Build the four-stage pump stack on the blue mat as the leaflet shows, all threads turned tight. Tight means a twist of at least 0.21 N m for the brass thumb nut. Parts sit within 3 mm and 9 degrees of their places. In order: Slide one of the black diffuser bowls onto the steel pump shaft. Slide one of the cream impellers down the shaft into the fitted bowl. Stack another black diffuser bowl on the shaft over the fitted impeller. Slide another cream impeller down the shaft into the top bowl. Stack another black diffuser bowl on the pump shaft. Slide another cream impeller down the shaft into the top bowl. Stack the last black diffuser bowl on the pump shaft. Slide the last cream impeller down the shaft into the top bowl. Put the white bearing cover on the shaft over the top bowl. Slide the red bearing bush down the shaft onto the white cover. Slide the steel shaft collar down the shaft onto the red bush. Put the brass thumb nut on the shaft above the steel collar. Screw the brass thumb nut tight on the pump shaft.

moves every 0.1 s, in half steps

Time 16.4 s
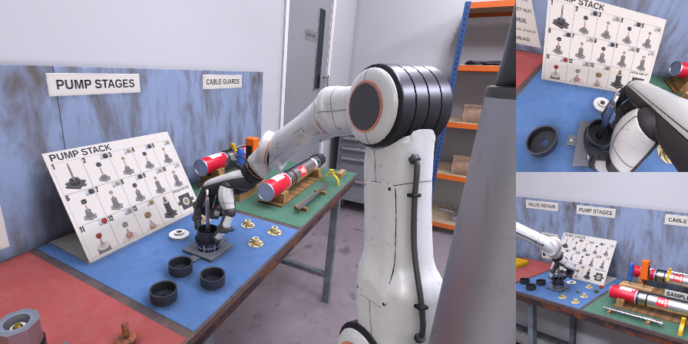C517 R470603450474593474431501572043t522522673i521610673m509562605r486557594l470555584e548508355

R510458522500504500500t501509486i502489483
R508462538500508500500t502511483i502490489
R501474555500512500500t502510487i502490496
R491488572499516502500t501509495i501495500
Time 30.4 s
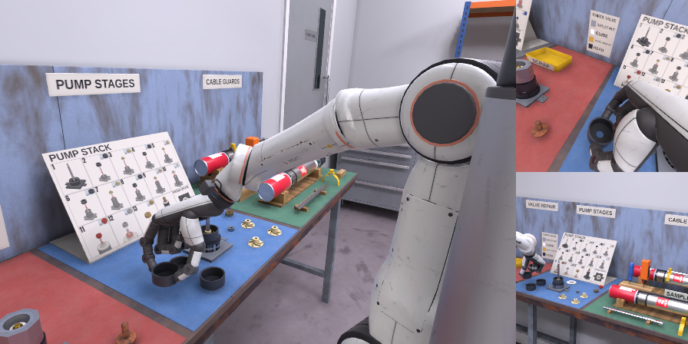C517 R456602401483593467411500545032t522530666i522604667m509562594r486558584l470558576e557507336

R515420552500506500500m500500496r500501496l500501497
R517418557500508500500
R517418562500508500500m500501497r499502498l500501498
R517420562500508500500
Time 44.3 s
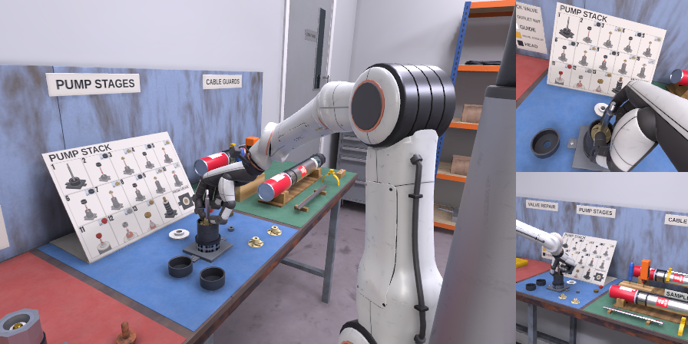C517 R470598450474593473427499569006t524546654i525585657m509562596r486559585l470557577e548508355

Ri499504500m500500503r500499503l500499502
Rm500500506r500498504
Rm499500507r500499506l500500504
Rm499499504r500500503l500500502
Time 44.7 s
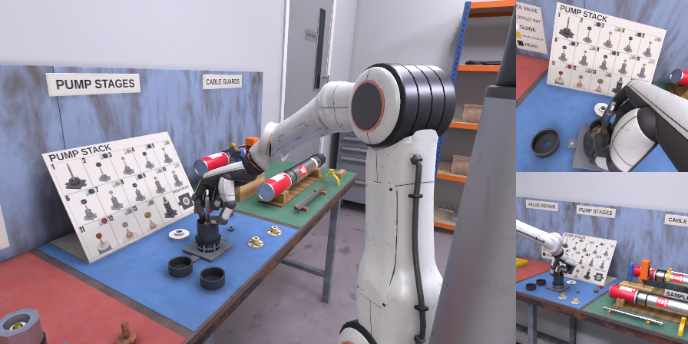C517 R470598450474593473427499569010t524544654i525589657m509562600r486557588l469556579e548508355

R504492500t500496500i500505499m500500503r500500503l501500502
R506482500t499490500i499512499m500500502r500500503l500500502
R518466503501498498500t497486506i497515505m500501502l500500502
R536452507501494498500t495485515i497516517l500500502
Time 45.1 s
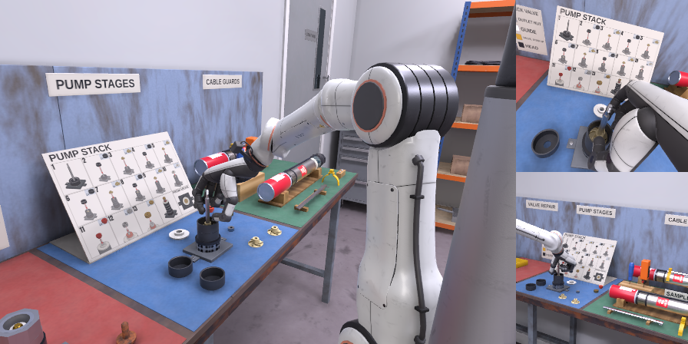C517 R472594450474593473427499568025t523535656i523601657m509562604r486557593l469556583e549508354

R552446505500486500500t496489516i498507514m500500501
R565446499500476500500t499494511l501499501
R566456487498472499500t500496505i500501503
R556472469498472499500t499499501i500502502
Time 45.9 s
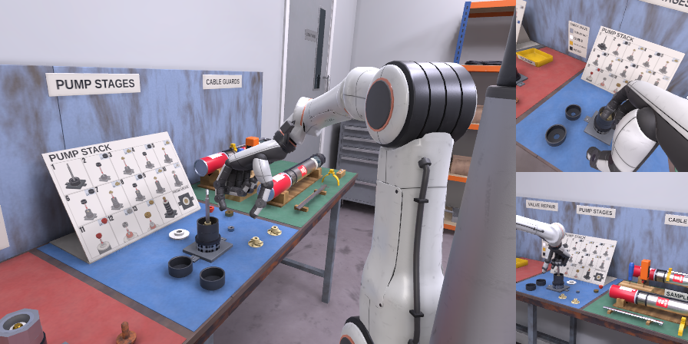C517 R492583437486593467407499536041t521523672i521610673m509562605r486557594l470555584e552507350

R494532428496464498500t500499500
R484542430496462498500
R471552434498464499500
R462562436498464499500
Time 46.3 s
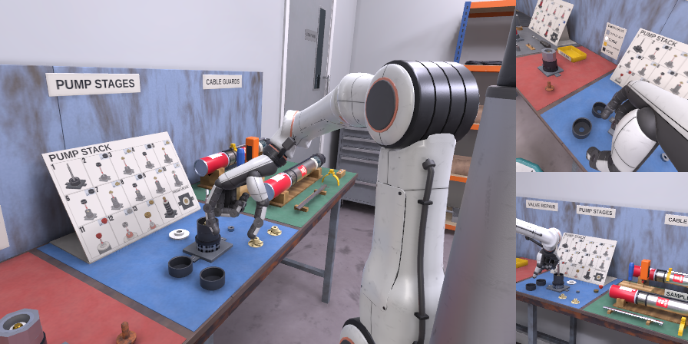C517 R490592422496593464401500510042t521523672i521610673m509562605r486557594l470555584e551507350

R458566445498470499500
R460566457497480501500
R468556469497490501500
R479540483
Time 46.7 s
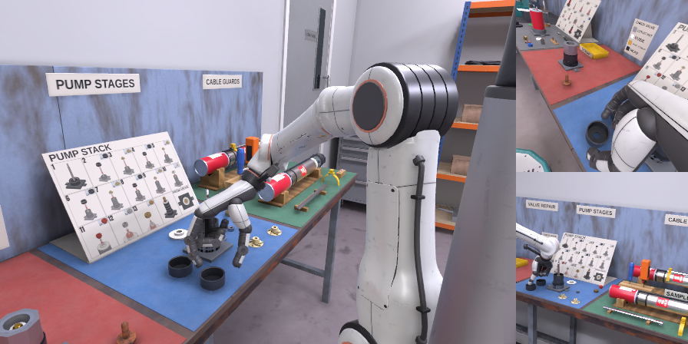C517 R482605412503593463400501494042t521523672i521610673m509562605r486557594l470555584e548508354

R489522491
R497508497501500503500
hold
hold
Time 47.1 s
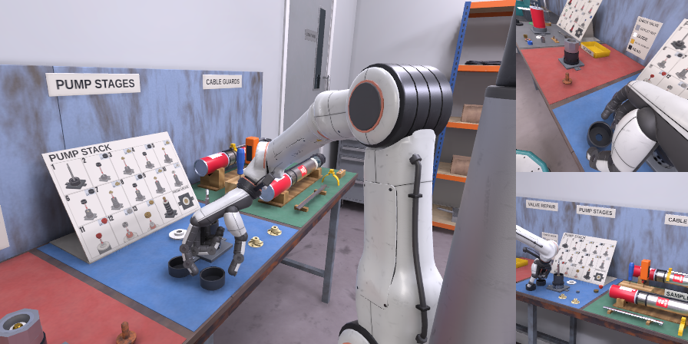C517 R480608411503593463400500493042t521523672i521610673m509562605r486557594l470555584e548508355

hold
R498504499
R497512501t500501498i500498496
R497518501t500502499i500498500
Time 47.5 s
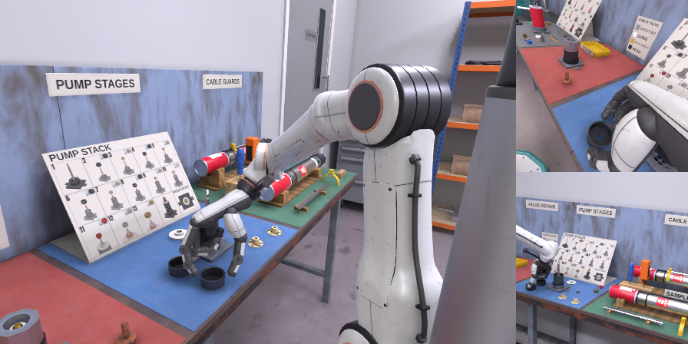C517 R480610411502593463400500493041t521523672i521609672m509562605r486557594l470555584e547508356

R498518499t500506498i500496500m500500498r500500498l500501499
R500514500t500500498i500500499m500500501r499500500l500500501
R500508500t500500496i500499495m500500501l500500501
R501504498t500501491i500498491m500500501r500500501
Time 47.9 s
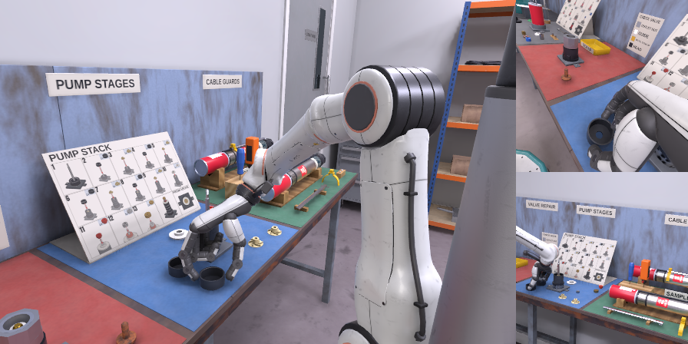C517 R479613412502593463400500493038t521525669i521607670m509562606r486557593l470555585e547509358

R501502498t500503499i500498500m500500499r500500499l501500499
Rt500500498i500499497m500501500r501500500l501500500
Rt500502500i500498499m500500499
Rt500507498i501493497m500500496r500500497l500501497
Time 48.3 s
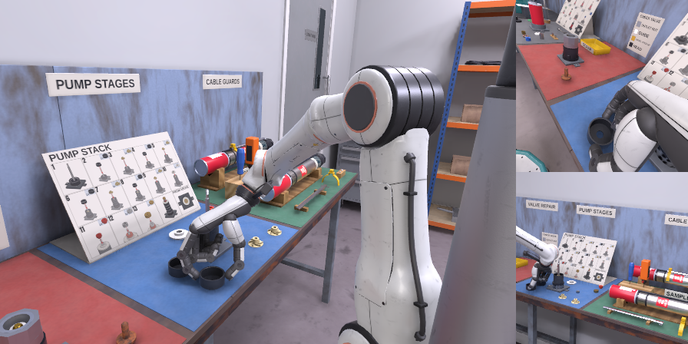C517 R479613411502593463400500493035t522527665i521605665m509562605r486557594l470555585e546509358

Rt501511498i502491498r499500496l501500496
R502498501t501509498i501492498m500500495r499500496l501501496
R502488501m500500495r500500496l501501496
R500472500t501507498r500501496
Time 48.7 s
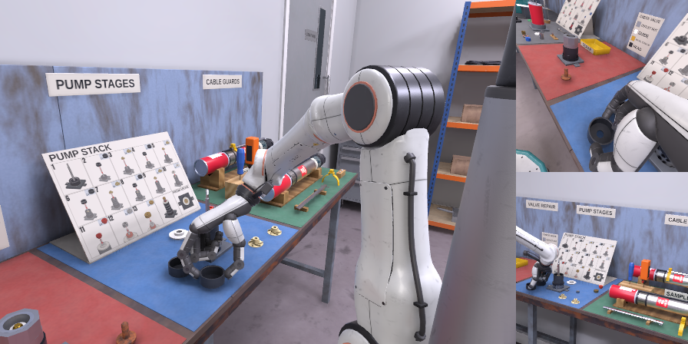C517 R479613412502593463400500493033t522529664i522604665m509562599r486557589l470557580e547509357

R498448504500504500500i501494499m500500496r500501496l500501497
R494428508500510500500t500507499m500500496r500501496l500501497
R491410516500516500500t500506499i501495499m500500496r500501496l500501497
R489402521500522500500m500500496r500501496l500501497
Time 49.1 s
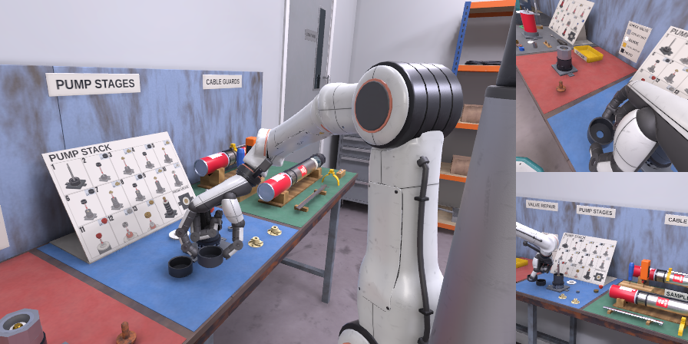C517 R478598414500593463400500501033t522529664i522604665m509562594r486558584l470558576e549508351

R488400529500528500500m500501496r500501497l500501497
R487404536500530500500t500505499i500495499r499501497
R486410548500532500500m500502498r499502498
R487418562499532502500
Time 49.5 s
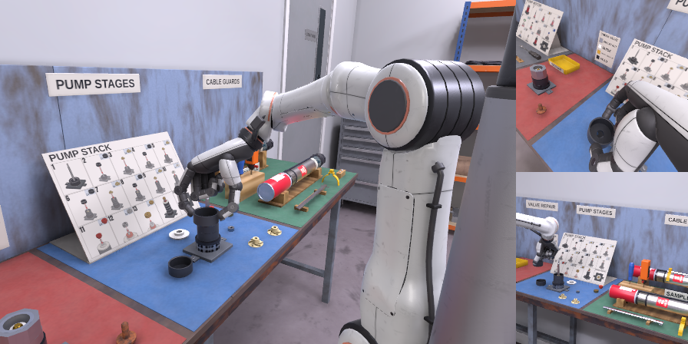C517 R474577422492593464403500523034t522529664i522604665m509563590r486559580l469559573e551507347

R487436577499530502500i501496499r500502499
R489454589500526500500
R491476588500520500500
R494494580502514501500
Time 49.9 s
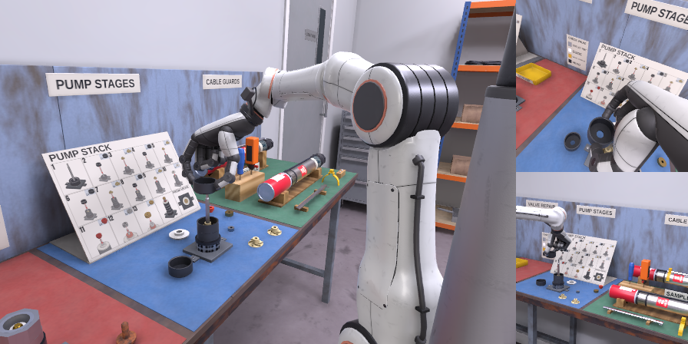C517 R471566440485593465409501542034t521529664i522604665m509564589r486561579l469559572e548508356

R497506558
R500510537
R500508515
R501504503
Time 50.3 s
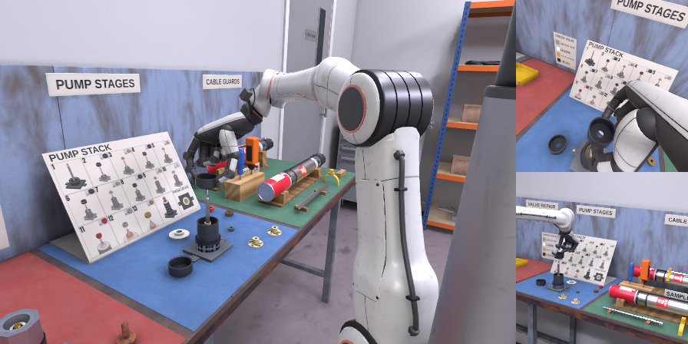C517 R471567450484593466410501544034t521529664i522604665m509564589r486561579l469559572e546510363

hold
hold
R501500498
R501504498501500498500
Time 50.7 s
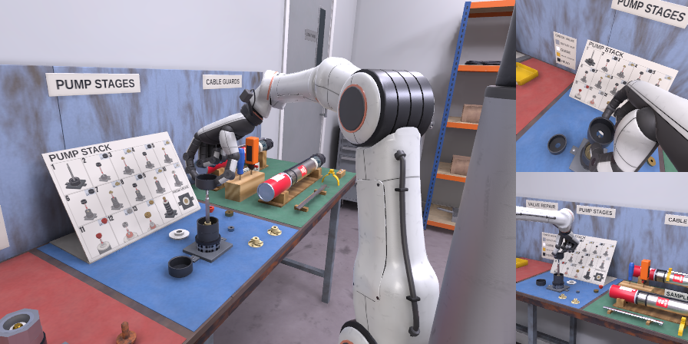C517 R471568449484593467410500544034t521529664i522604665m509564589r486561579l469559572e546510362

R501518498
R502530501
R502536501
R503538499t501505498
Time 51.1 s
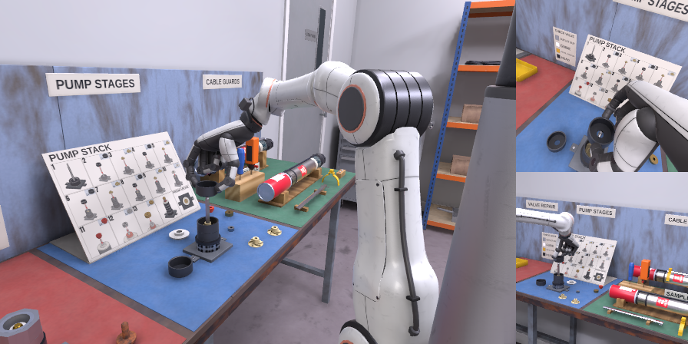C517 R471574450485593467410501544034t521529664i522604665m509564589r486561579l469559572e546510363

R501542498
R501550498503502499500
R501556498
R501552498
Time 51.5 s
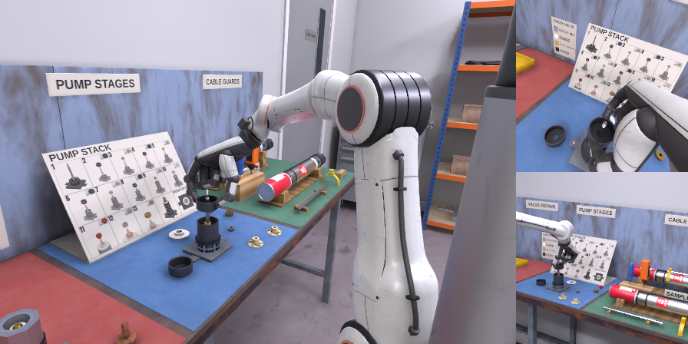C517 R471585449485593467410501545034t522529663i522604665m509564589r486561579l469559572e546510363

R503546499
R503534499
R503522499
R500508500
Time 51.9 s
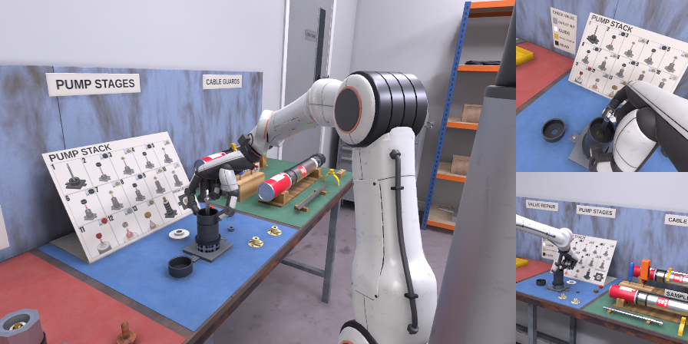C517 R471593450485593468410501545034t522529663i522604665m509564589r486561579l469559572e545510365

hold
hold
hold
Rt500502500i500498499
Rt500501500i500499500
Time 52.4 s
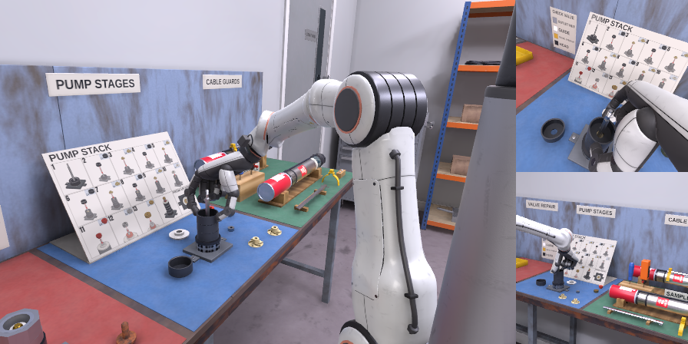C517 R471593450485593468411501545035t522528664i522605665m509564589r486561579l469559572e545510365

Rt500499502i500501502
Rt500499504i500502504
Rt500499504i500501505
Rt500499506i500502506
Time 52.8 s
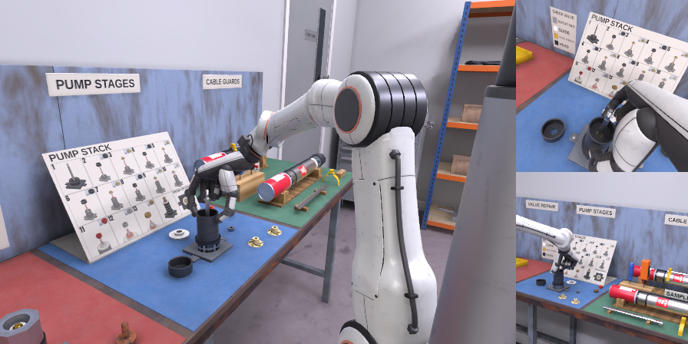C517 R471593450485593468411501545038t522527668i522607670m509564589r486561579l469559572e545510365

Rt500494506i500503505m500499505r500499502l500499502
Rt500496504i500503503m500499508r500497509l500499505
Rt500492502m500499508r500499507l500498504
Rt499500500m500500508r500499504l501498507
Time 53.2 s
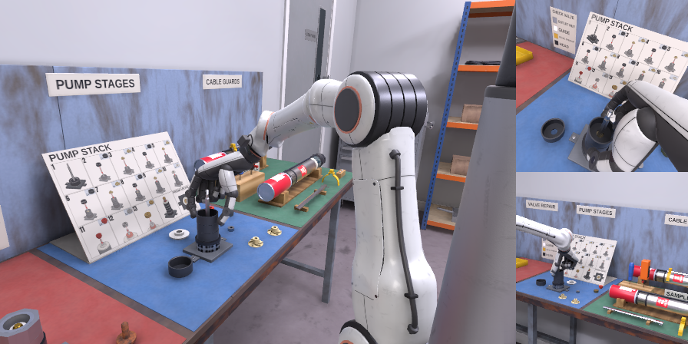C517 R471593450485593468411501545045t522520673i522610674m509563597r486559587l469557577e545510365

R503494499t499500500i500501500m500499507r500497505l501499505
R503482499t500504499m500499506r500497505l500501504
R507470503t501504497i500496491m500499504r500499506l501499504
R516460513t502508490i502490482
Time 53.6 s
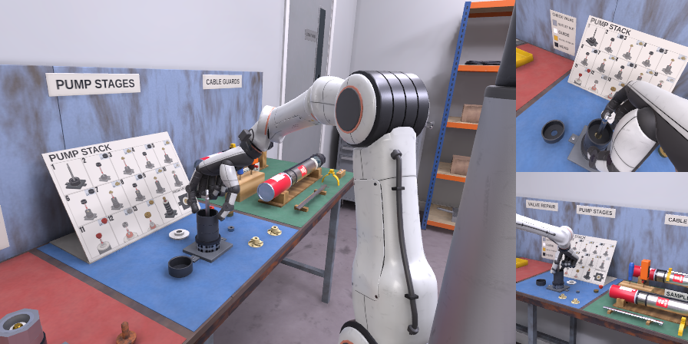C517 R472589450485593468411501545038t522525671i522607669m509562605r486556593l469556583e546510364

R531460520t502510483i502489485r500501502
R547470522499500502500t502509485i502490492
R563486520t501508492i501490499
R577506517t501507498i501494500
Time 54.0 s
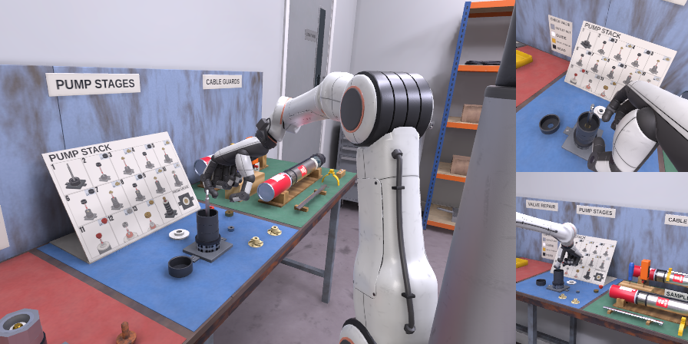C517 R483584455484593468411500545019t524537655i524593657m509562605r486557594l470555585e547510365

R581526513t500506500i500496500
R577546508497498501500
R567562506t500499499i500498499
R558580507t500502498i501494497m500500497r500501497l500501498
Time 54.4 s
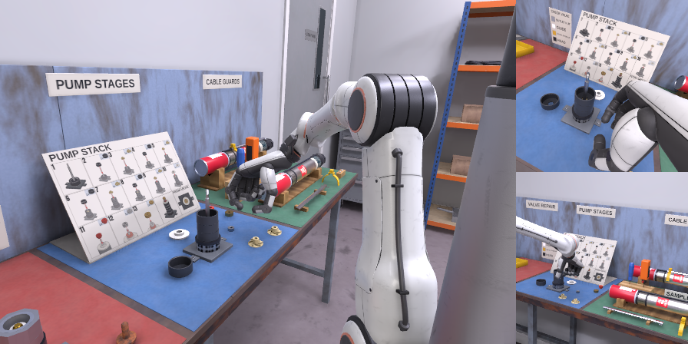C517 R499595457483593467410499544014t524541654i525591656m509562605r486557594l470555585e551511368

R543582505500500500500t500501500i500499500m500500501r500501500l501500500
R533580505t500502500i500498500m500501500r499500500
R520562504t500501501i499502501m500500502r500500502l500500501
R510546502i500501500
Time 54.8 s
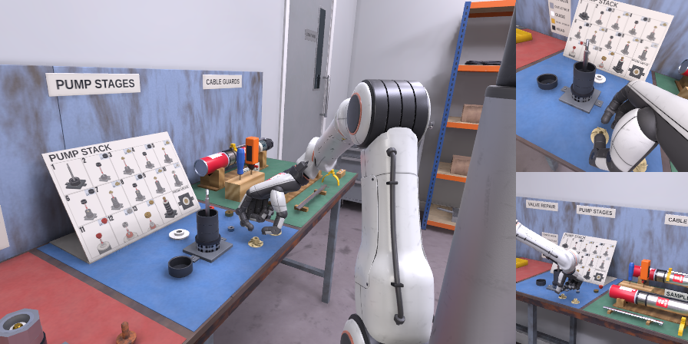C517 R504610458482593467410499544012t524542654i525589656m509562605r486557594l470555584e552513374

R503526499m500500501
hold
hold
hold
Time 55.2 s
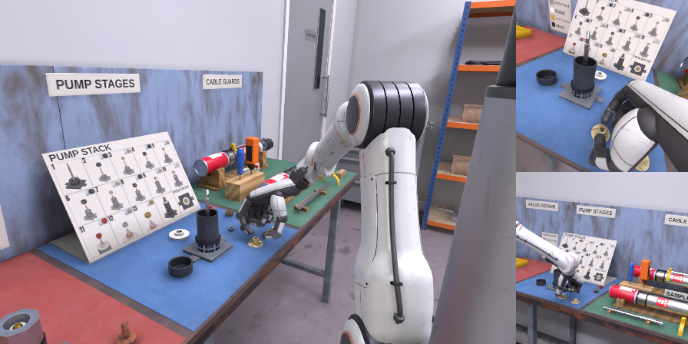C517 R505614458483593467410499544012t524543655i525590656m509562605r486557594l470556585e552514375

R500498500
R497500501t500501500
R495504502t500503499i500497499m500500498r500500498l501500498
R493510501t500501500i500499500m499500500r499500500l501500500
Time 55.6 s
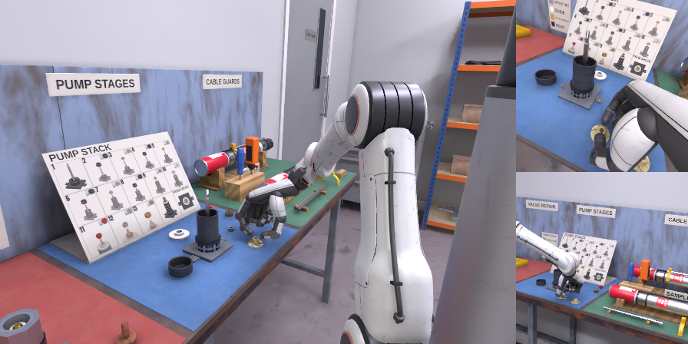C517 R504614459483593467410499544010t524544654i525589656m509562604r486557593l470556584e552514376

R495514502t500502499i500498499m500500499r500500499l500500499
R497514501t500500501i500499501m500500501r500500501l500500501
R500510500t500501500i500499500r500500499
R501504498r500500501
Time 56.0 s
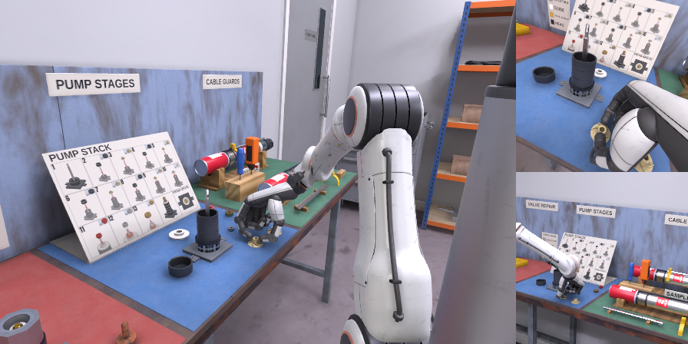C517 R503617459483593467410499544009t524545654i525588656m509561605r486557593l470556584e551514377

R501502498t500505500i500495500
hold
Ri500495500
Rt500498500i500499500
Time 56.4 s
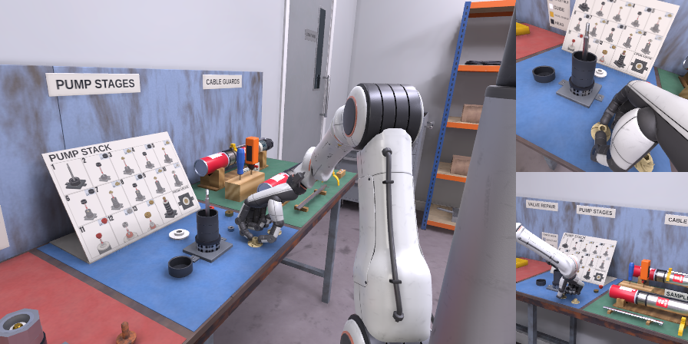C517 R503617459483593467410499544003t524549655i525585657m509561605r486557594l470556585e551515378

Rt500500499i500498499m500501499r500500498l500500499
Rt501502498i501497498m500500496r500500496l501500496
R501494498m500500495r500500496
R501484498t501503499i501496498m500500495r500500496l501501496
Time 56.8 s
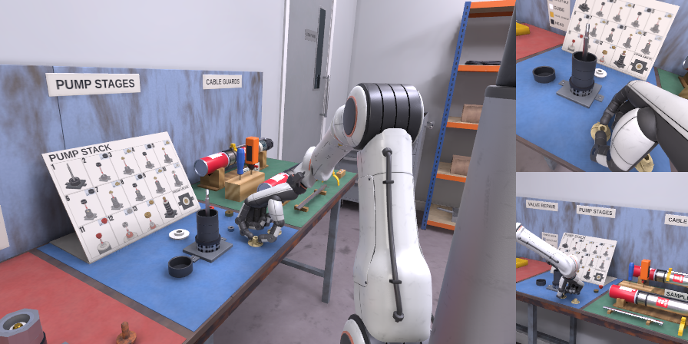C517 R503617459483593467410499544003t525548654i526584656m509562601r486557591l470556581e551514377

R497464497500502500500i500497499m500500495r500500496l501501496
R492444494500504500500m500500496r500500496
R483426493500508500500t500503499m500500496r500501496l500501497
R476412490500512500500m500500496r499501496l500501497
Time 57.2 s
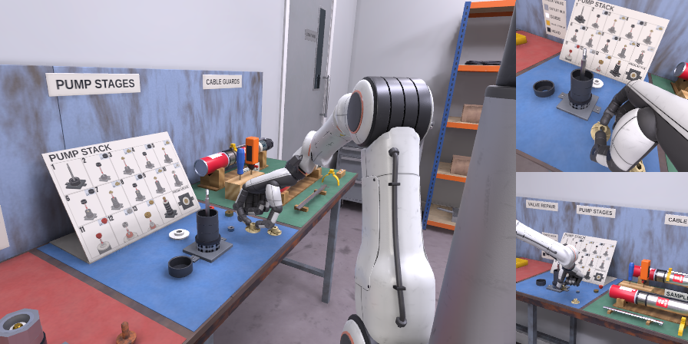C517 R501604459481593468413499549003t525548654i526583656m509562595r486558585l470557577e551512371

R471406488500516500500m500501497l500501497
R466402488500518500500m500501497r499501498l500501498
R462404488500520500500
R456410486500520500500m500501499r500502499
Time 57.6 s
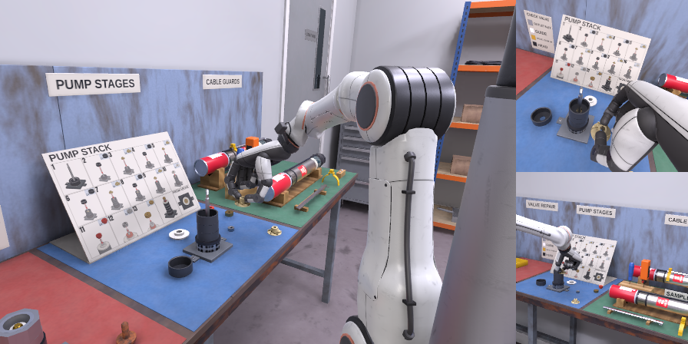C517 R492583456477593471421500561003t524548654i526583656m509563591r486558583l469559574e551509359

R449418483499520502500
R442436482499516502500
R437456480500512500500
R434476477502510501500
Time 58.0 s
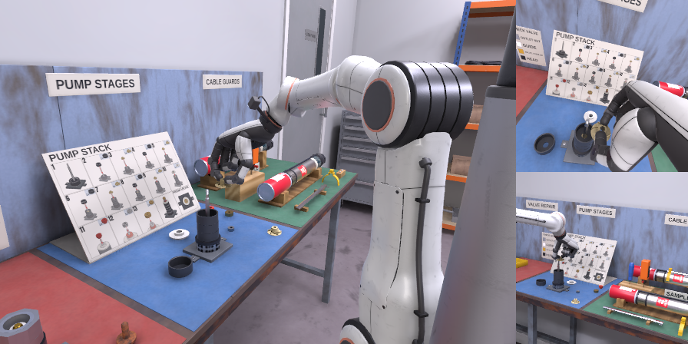C517 R479571452474593473428500570004t524548654i526583656m509563591r486560582l469559574e551507351

R439490479501506503500
R457502484
R476508490
hold
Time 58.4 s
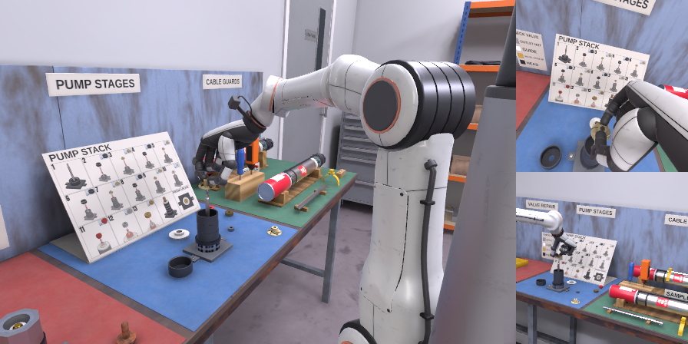C517 R471571450474593474429500571004t524548654i526583656m509563591r486560582l469559574e550507349

R501500498
hold
hold
R502502501500504500500
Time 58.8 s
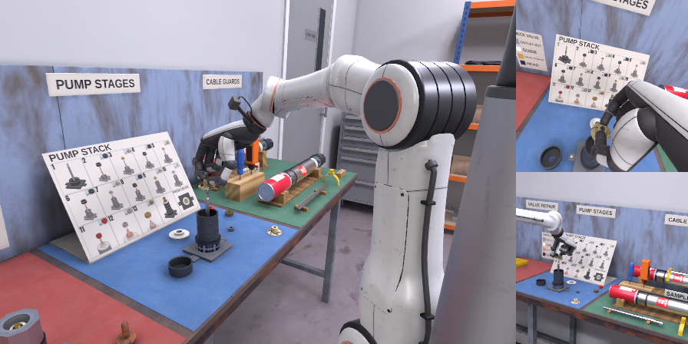C517 R470571449473593474429499571004t524548654i526583656m509563591r486560582l469559574e550507349

R502504501500506500500
R501510498
R501518498
R503524499
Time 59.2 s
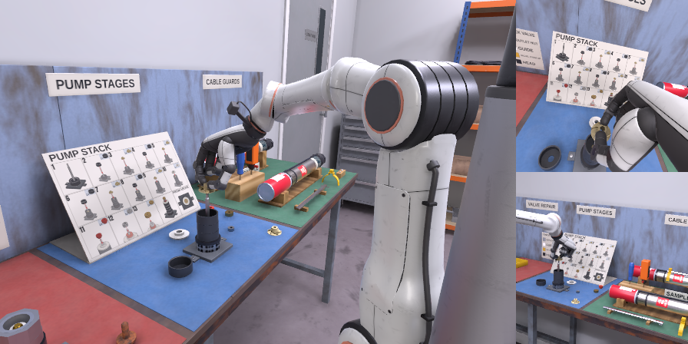C517 R470574450473593475431499573004t524548654i526583656m509563591r486560582l469559574e551507348

R503526499
R500524500
R500524500500502500500
R501526498
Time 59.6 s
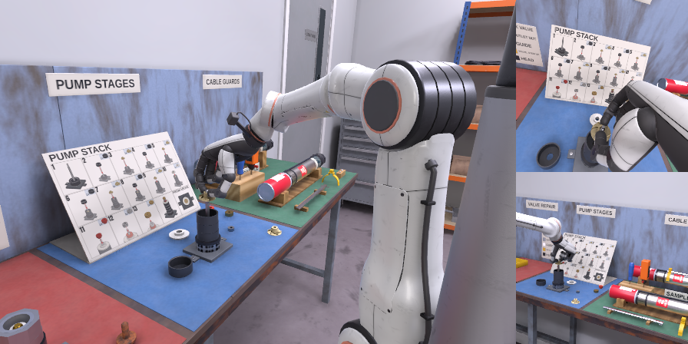C517 R470579450472593475432500573004t524548654i526583656m509563591r486560582l469559574e550507349

R503530499
R502536501
R500540500
R501538498
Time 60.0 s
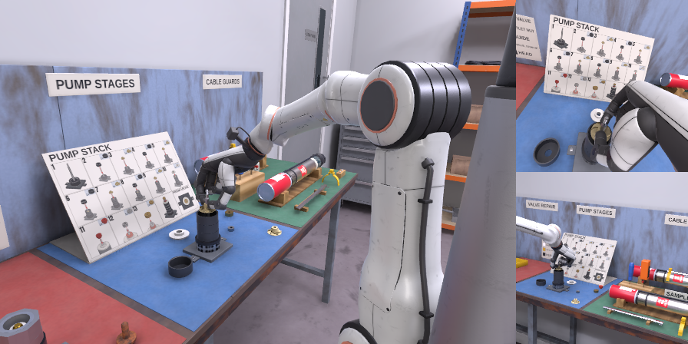C517 R470588450472593475432500573004t524549654i525583656m509563591r486560582l469559574e550507350

R503528499
R503516499
R500506500
hold
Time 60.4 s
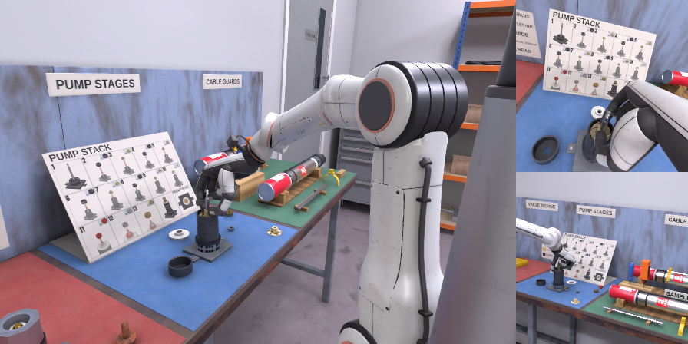C517 R470592450472593475432499573004t524549654i525583656m509563591r486560582l469559574e550507351

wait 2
Rt500502500i500498500
Rt500499500i500499500
Ri500501500
Rt500498499i500502499
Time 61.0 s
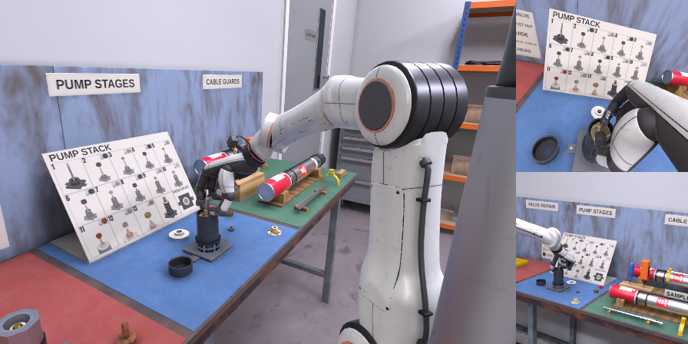C517 R470592450472593475432499573005t524547654i525584657m509563591r486560582l469559574e550507351

Rt500498500i500503500
Rt500497500i499503500
Ri499504500m500499505r500499503l500499502
Rm500499508
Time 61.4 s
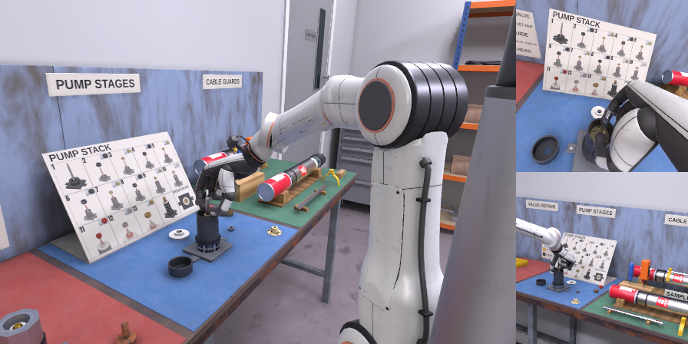C517 R470592450472593475432499573010t524544654i525588656m509563594r486559584l469558575e550507351

Rm500500509r500498509l501497505
Rm500500508l501497505
R501492498t500495501i500505500m500500503r500499506l500499503
R501478498t499489502i499510500m500500503r500500503l500500502
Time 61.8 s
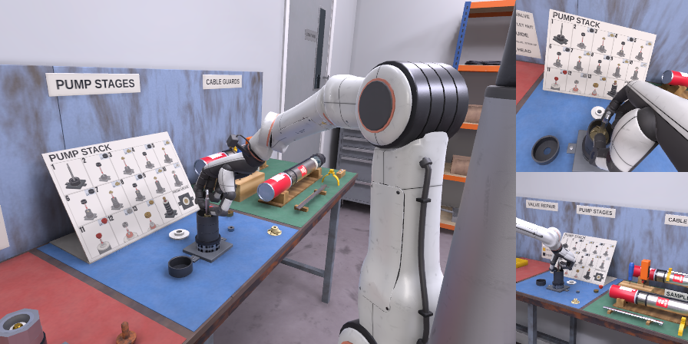C517 R470591450472593475432499573015t524541655i525592656m509562603r486557592l469556580e550507351

R499458497500502500500t498485507i498513506m500500502r500500502l501500502
R498438495500508500500t495486514i497516517
R494432482500516500500t498489515m500500501r500500501l501500503
R491440466500520500500t499492511
